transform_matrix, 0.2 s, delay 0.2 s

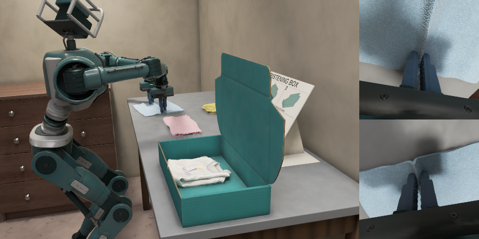R 436 132 16, 0 1 -100, -99 -17 -1, 7. L 402 329 16, 1 0 -100, -98 -18 -1, 5. Base. Camera 152 -1611 497, 20 94 -29, 97 -22 -4
right matrix: 0.172 -0.985 0.004 0.436 -0.985 -0.172 0.007 0.132 -0.006 -0.005 -1.000 0.016; gripper: 0.007
left matrix: 0.179 -0.984 0.008 0.402 -0.984 -0.179 0.000 0.329 0.001 -0.008 -1.000 0.016; gripper: 0.005
base: 0.000 0.000 0.000

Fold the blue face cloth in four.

right matrix: 0.173 -0.985 -0.003 0.436 -0.985 -0.173 -0.007 0.132 0.006 0.004 -1.000 0.016; gripper: 0.008
left matrix: 0.179 -0.984 0.006 0.402 -0.984 -0.179 0.000 0.331 0.001 -0.006 -1.000 0.016; gripper: 0.004
